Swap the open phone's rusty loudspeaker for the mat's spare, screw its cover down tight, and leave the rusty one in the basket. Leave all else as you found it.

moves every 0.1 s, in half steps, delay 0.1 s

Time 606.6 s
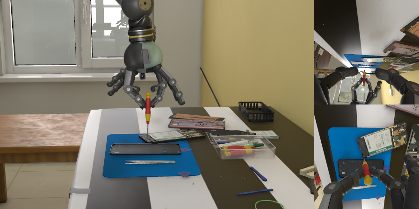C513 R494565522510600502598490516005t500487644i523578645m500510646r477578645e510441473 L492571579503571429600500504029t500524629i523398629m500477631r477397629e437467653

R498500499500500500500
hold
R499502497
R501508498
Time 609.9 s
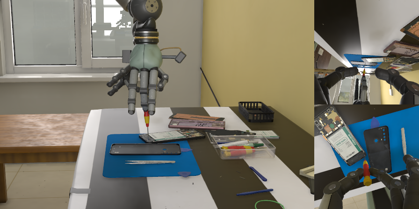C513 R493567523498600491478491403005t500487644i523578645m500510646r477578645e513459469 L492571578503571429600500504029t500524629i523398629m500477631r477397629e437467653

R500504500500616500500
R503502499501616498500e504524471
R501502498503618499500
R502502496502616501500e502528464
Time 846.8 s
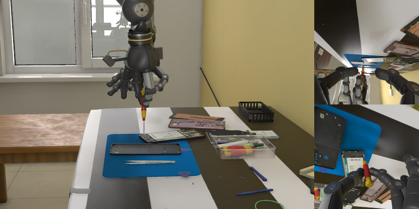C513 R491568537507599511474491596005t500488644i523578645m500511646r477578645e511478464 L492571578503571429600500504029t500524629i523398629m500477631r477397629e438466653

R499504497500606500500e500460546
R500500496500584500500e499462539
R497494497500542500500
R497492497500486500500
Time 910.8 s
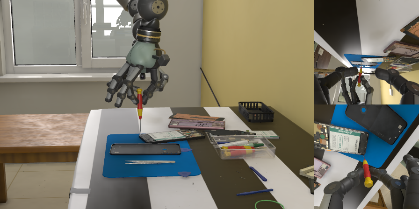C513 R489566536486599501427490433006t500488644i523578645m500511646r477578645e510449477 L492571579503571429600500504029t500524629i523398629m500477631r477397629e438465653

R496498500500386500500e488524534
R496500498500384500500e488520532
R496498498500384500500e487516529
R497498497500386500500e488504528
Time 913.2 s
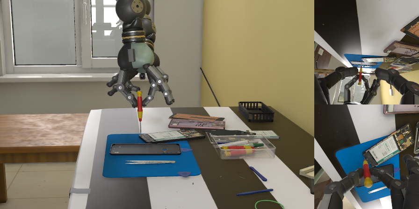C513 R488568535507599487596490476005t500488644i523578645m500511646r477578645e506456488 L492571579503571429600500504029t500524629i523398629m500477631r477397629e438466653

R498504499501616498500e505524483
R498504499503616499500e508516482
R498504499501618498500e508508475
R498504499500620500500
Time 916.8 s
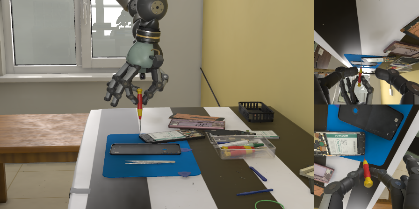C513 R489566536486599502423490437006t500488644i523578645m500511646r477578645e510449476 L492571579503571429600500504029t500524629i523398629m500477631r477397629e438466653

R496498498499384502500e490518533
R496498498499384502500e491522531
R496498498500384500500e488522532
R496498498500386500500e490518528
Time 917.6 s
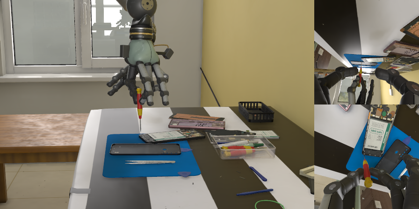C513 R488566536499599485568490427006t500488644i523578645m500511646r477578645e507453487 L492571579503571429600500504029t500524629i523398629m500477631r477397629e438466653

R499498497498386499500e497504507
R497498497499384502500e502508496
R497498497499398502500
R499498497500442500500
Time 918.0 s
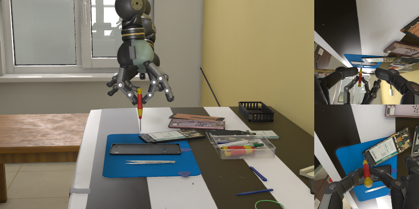C513 R488566535510599489599490503006t500488644i523578645m500511646r477578645e506453488 L492571579503571429600500504029t500524629i523398629m500477631r477397629e438466653

R499500497500482500500
hold
hold
R497502497
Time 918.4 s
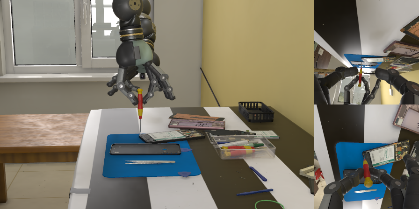C513 R488566535512599491598490519006t500488644i523578645m500511646r477578645e506452488 L492571579503571429600500504029t500524629i523398629m500477631r477397629e438466653

R498508495
R498510495
R497508497
R498504499
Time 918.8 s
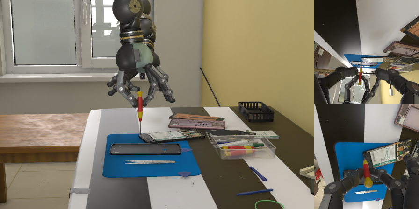C513 R488568535512599491598490519005t500488644i523578645m500511646r477578645e506453488 L492571579503571429600500504029t500524629i523398629m500477631r477397629e438466653

hold
hold
hold
R496502498501546498500
R496502500501594498500
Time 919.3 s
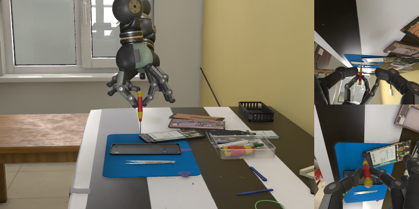C513 R488568535512599491598490519005t500488644i523578645m500511645r477578645e506453488 L492571579503571429600500504029t500524629i523398629m500477631r477397629e438466653

R497504503500616500500
R499504502500616500500
R498504499501614498500e505526487
R498504499501616498500e507516479
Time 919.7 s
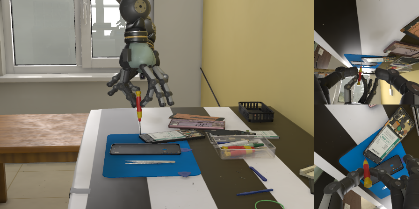C513 R488568536502599485583490446005t500488644i523578645m500511645r477578645e507460487 L492571579503571429600500504029t500524629i523398629m500477631r477397629e438466653

R502502501503618499500e510506476
R503504499503616499500
R501504498500614500500e513524460
R501504498500616500500e513518455
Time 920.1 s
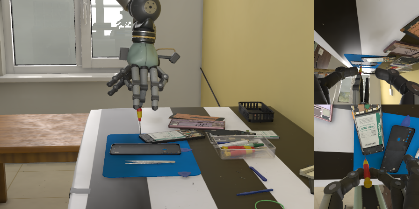C513 R488568536491599489514490401005t500488644i523578645m500511645r477578645e509463481 L492571579503571429600500504029t500524629i523398629m500477631r477397629e438465653

R501504498501616498500
R500504496500616500500
R500504496502616501500
R501504494503614499500e504538450
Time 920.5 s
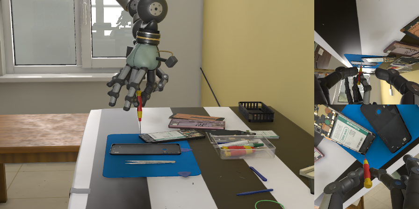C513 R489568537485599500434490426005t500488644i523578645m500511645r477578645e512469470 L492571579503571429600500504029t500524629i523398629m500477631r477397629e438466653

R499504493501616498500
R498504495500616500500
R498504495500616500500
R498504495500616500500
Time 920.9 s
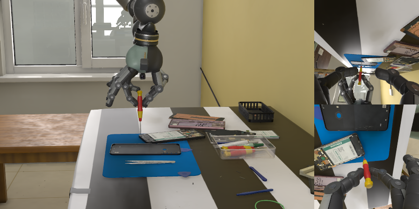C513 R489568536490599511400490501005t500488644i523578645m500511645r477578645e512476460 L492571578503571429600500504029t500524629i523398629m500477631r477397629e438466653

R496504494501616498500
R496504494501614498500
R495504496502610501500e497502518
R494504498502608501500e500486530
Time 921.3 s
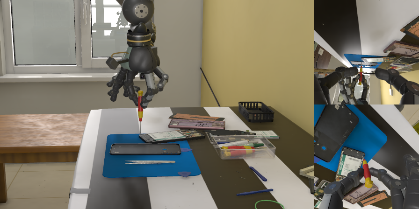C513 R489568536504599514444490582005t500488644i523578645m500511645r477578645e511483459 L492571579503571429600500504029t500524629i523398629m500477631r477397629e438466653

R497504497501606498500e501474544
R497504497501606498500e502456555
R499500497500578500500e502454546
R499494497500536500500e502462527
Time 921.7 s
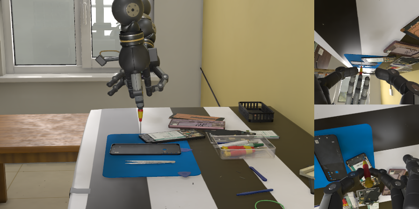C513 R489568535512599509509490599005t500488644i523578645m500511645r477578645e511477467 L492571578503571429600500504029t500524629i523398629m500477631r477397629e438466653

R499492497500480500500e507446509
R502490496500426500500e510440491
R502492496499398502500
R501496498499394502500
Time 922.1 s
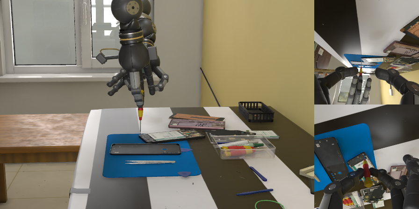C513 R489567535511599510499490600006t500488644i523578645m500511646r477578645e512466469 L492571579503571429600500504029t500524629i523398629m500477631r477397629e438466653

R500498500499394502500
R499498502500390500500
R499498502500386500500
R500498500499386502500
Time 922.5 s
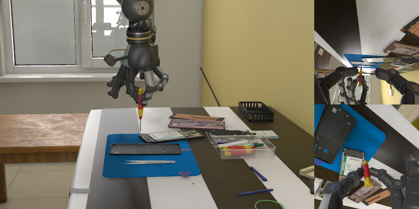C513 R489566536500599515427490567006t500488644i523578645m500511646r477578645e514461465 L492571578503571429600500504029t500524629i523398629m500477631r477397629e438466653

R500498500499384502500
R497498501500386500500e494462534
R496498500500386500500
R497498501500384500500
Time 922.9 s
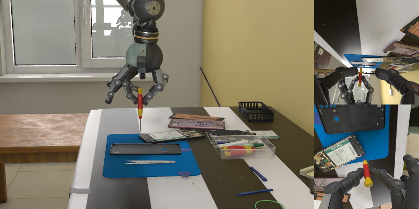C513 R489566536489599510401490489006t500488644i523578645m500511646r477578645e513454469 L492571579503571429600500504029t500524629i523398629m500477631r477397629e438465653

R498500499500386500500e483480549
R498498499500386500500e484500543
R496498498499384502500e490518533
R496496498499386502500e488522534
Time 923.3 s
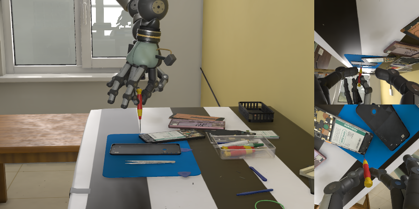C513 R488567536485599498444490418006t500488644i523578645m500511646r477578645e510449479 L492571579503571429600500504029t500524629i523398629m500477631r477397629e438466653

R494498498500386500500e489522530
R494500498500386500500e487522529
R496498498500384500500e487508529
R497498497500386500500e486496529
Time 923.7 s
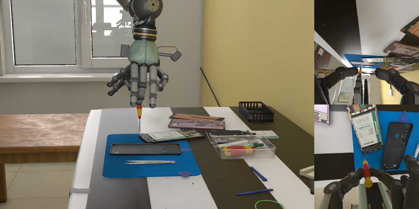C513 R488566536493599487537490407006t500488644i523578645m500511646r477578645e507454486 L492571579503571429600500504029t500524629i523398629m500477631r477397629e438466653

R498498495498386499500e486490527
R498500495498384499500e495502513
R497498497499386502500e498496506
R498498495499386502500e502502496
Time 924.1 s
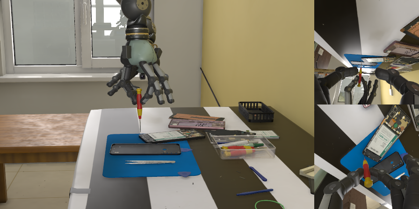C513 R488566536504599485590490457006t500488644i523578645m500511646r477578645e506453489 L492571579503571429600500504029t500524629i523398629m500477631r477397629e438466653

R500498496500408500500
R499500497500452500500
hold
hold
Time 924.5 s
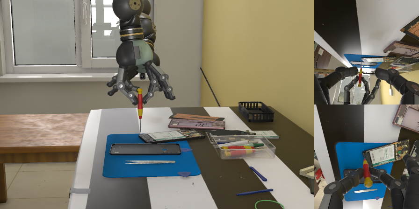C513 R488566535512599491598490520006t500488644i523578645m500511646r477578645e506452488 L492571578503571429600500504029t500524629i523398629m500477631r477397629e438466653

hold
R499502497
R500508496
R499510497
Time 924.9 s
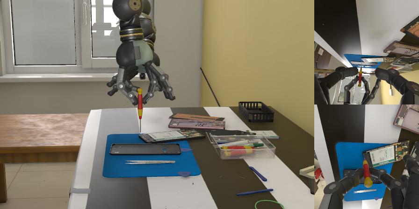C513 R488567535512599491597490520006t500488644i523578645m500511646r477578645e506452489 L492571579503571429600500504029t500524629i523398629m500477631r477397629e438466653

R498508499
hold
R497502497
hold
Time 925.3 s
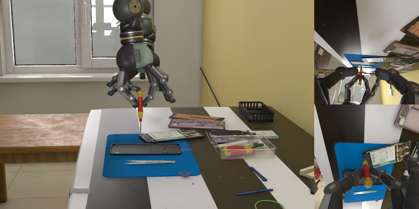C513 R488568535512599491598490520005t500488644i523578645m500511646r477578645e506453489 L492571579503571429600500504029t500524629i523398629m500477631r477397629e438466653

hold
R498502499500540500500
R498504499500580500500
R496504500500596500500
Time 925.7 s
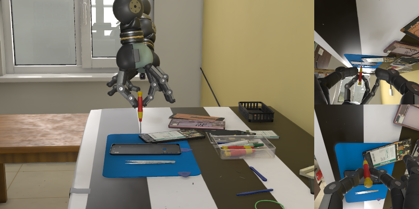C513 R488568535510599489600490501005t500488644i523578645m500511645r477578645e506456488 L492571579503571429600500504029t500524629i523398629m500477631r477397629e438466653

R496502498501598498500
R498502499501596498500
R498502499503598499500e507516490
R498502499502598501500
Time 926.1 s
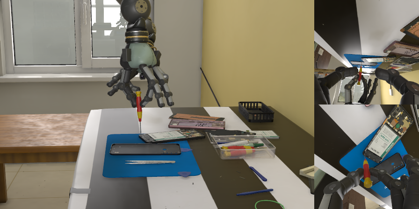C513 R488568536501599485581490442005t500488644i523578645m500511645r477578645e507461486 L492571579503571429600500504029t500524629i523398629m500477631r477397629e438466653

R501502498500592500500e508516482
R499496497500558500500e505498489
R499492497500516500500e499478502
R498490499500464500500
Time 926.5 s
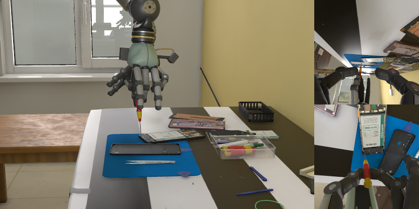C513 R488568536492599487534490406006t500488644i523578645m500511645r477578645e508462483 L492571578503571429600500504029t500524629i523398629m500477631r477397629e438466653

R496490498500424500500
R497492497500408500500e490476524
R500496496499404502500e488478523
R500498496497404501500
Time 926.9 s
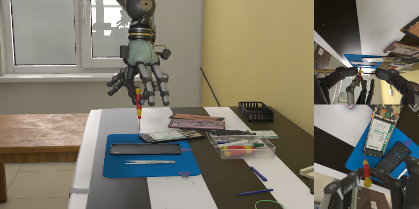C513 R488566536499599485571490431006t500487644i523578645m500511645r477578645e507455487 L492571579503571429600500504029t500524629i523398629m500477631r477397629e438466653

R500498496498404499500e496490509
R499498497499404502500
R500500496499412502500e501492498
R499498497500444500500e501500498
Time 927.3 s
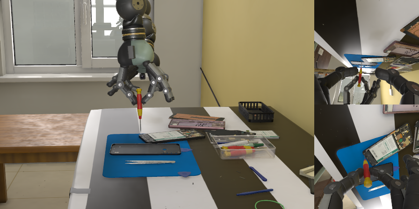C513 R488566535509599487599491495006t500487644i523578645m500511645r477578645e505452490 L492571579503571429600500504029t500524629i523398629m500477631r477397629e438466653

hold
R498498499500498500500
hold
R499498497500502500500
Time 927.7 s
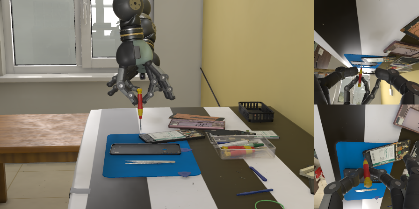C513 R488566535511599490598491520006t500487644i523578645m500511645r477578645e506452489 L492571579503571429600500504029t500524629i523398629m500477631r477397629e438466653

R503494493500516500500
R508488486502532501500
R513484480502546501500
R515480476504558502500
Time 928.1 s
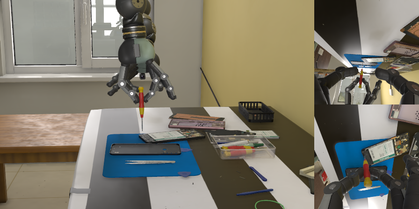C513 R490565533509599489600491504006t500487644i523578645m500511645r477578645e506452487 L492571579503571429600500504029t500524629i523398629m500477631r477397629e438466653

R518482473504570500500t500519491m500471484
R520488469504576500500
R518496468504578500500e514500458
R520498467504578500500e512496457
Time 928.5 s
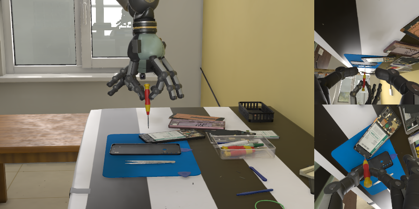C513 R494562528502599488588492453006t500487644i523578645m500511646r477578645e510453477 L492571579503571429600500504029t500524629i523398629m500477631r477397629e438466653

R520498469505578498500e512504453
R518498468505578498500
R520498467504578500500
R520498467503578499500
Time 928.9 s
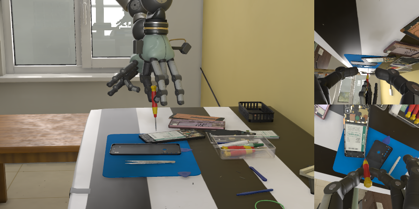C513 R499562521497600492546494411006t500487644i523578645m500511646r477578645e513454466 L492571579503571429600500504029t500524629i523398629m500477631r477397629e438466653

R520500469503578497500
R520500469502578494500
R518498468502578494500
R518498468502578494500e501510457
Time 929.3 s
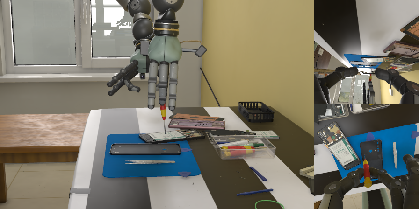C513 R503562515495600496489496401006t500487644i523578645m500511646r477578645e515458454 L492571579503571429600500504029t500524629i523398629m500477631r477397629e438466653

R520498469502580496500e500490463
R520500467502580496500e500488465
R517506470502576494500
R517510470501572494500
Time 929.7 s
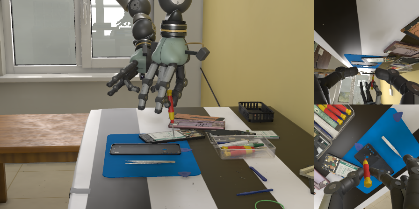C513 R508562508497600500435498424006t500487644i523578645m500511646r477578645e515458444 L492571579503571429600500504029t500524629i523398629m500477631r477397629e438466653

R516518472500564496500
R514522478499556497500
R510522482499546497500
R506518485499536497500
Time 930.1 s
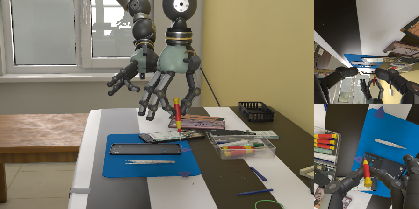C513 R512566503499600500408499461006t500487644i523578645m500511646r477578645e514462438 L492571578503571429600500504029t500524629i523398629m500477631r477397629e438466653

R504518491501520498500
R500518496500508500500
R499510497500502500500
hold
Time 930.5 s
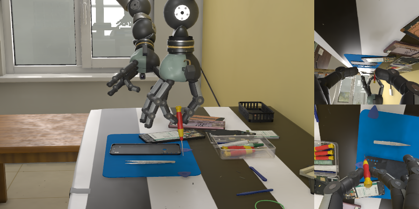C513 R513570502500600500403500474006t500488644i523578645m500511645r477578645e513466436 L492571579503571429600500504029t500524629i523398629m500477631r477397629e438466653

hold
hold
R500502489t500515493i500499500m500476489
R503500484t500513494m500481491
R503502477t500510496m500483493
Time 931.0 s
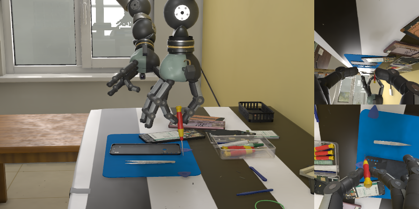C513 R513570502500600500403500474006t500487644i523578645m500511646r477578645e513466436 L492571579503571429600500504029t500524629i523398629m500477631r477397629e438466653

R504502476t500509496m500485494
R505504474t500508497m500487495
R505506474t500507497m500488495
R504508469m500489496
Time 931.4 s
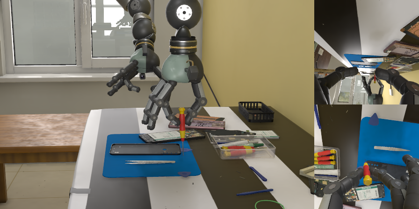C513 R514570497500600500403500474006t500487644i523577645m500511646r477578645e513465432 L492571578503571429600500504029t500524629i523398629m500477631r477397629e438466653

R506512466t500506498
R508518462m500490496
R508522462
R507526464
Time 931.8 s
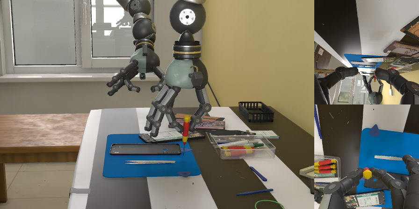C513 R516572490500600500403500474007t500487644i523577645m500512646r477578645e511466426 L492571579503571429600500504029t500524629i523398629m500477631r477397629e438466653

R508530466
R505532472
R504532476t500506498m500491497e496508490
R502528481e497510497
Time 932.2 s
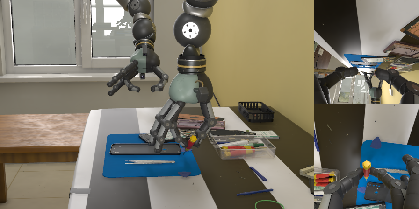C513 R518579484500600500403500474007t500487645i523577645m500512646r477578645e509469421 L492571579503571429600500504029t500524629i523398629m500477631r477397629e438466653

R501524487e496516498
R499524491e497516501
R501520494e499510502
R500512496
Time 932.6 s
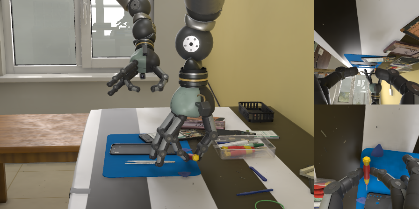C513 R518585481500600500403500474007t500487645i523577645m500512647r477578645e508472420 L492571579503571429600500504029t500524629i523398629m500477631r477397629e438466653

R500508496
R500506496
hold
hold
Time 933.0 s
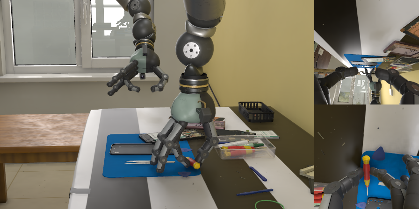C513 R519587480500600500403500474007t500487645i523577645m500512647r477578645e508473420 L492571579503571429600500504029t500524629i523398629m500477631r477397629e438466653

R498500499
hold
hold
R498500499
R498502499
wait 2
R498500499t500503499m500495498
R498498499t500501500m500499500
Rt500499500m500501500
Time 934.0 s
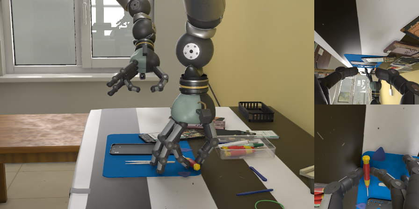C513 R519588480500600500403500474008t500487645i523577645m500512647r477578645e508473420 L492571579503571429600500504029t500524629i523398629m500477631r477397629e438466653

Rt500499500
Rt500499500m500501500
Rt500498500i500502499m500502500r500502499
Rt500497500m500503500
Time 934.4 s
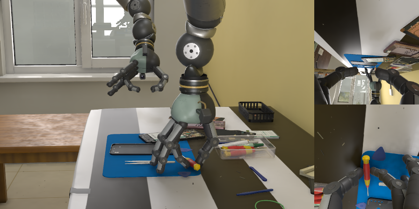C513 R519588480500600500403500474011t500485645i523577645m500514647r477578645e508473420 L492571579503571429600500504029t500524629i523398629m500477631r477397629e438466653

hold
Rt500499500
hold
hold
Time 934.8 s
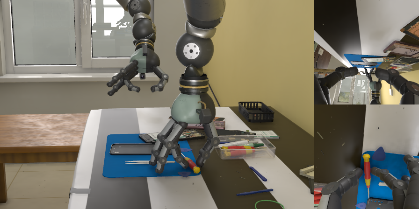C513 R519588480500600500403500474016t500483645i523579644m500516647r477580644e508473420 L492571579503571429600500504029t500524629i523398629m500477631r477397629e438466653

R499496497
Rt500499500m500501500
R499494497i500509496r500509496
R498492499t500498500i500516491r500513493
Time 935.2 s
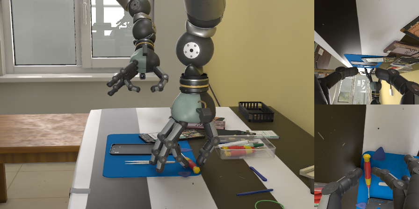C513 R519587480500600500403500474016t500483645i523579644m500517647r477580644e508473420 L492571579503571429600500504029t500524629i523398629m500477631r477397629e438466653

R498488499r500514492
R498486499i500513491r500513491
R499482497i500510493r500510492
R499478497i500507494r500506494
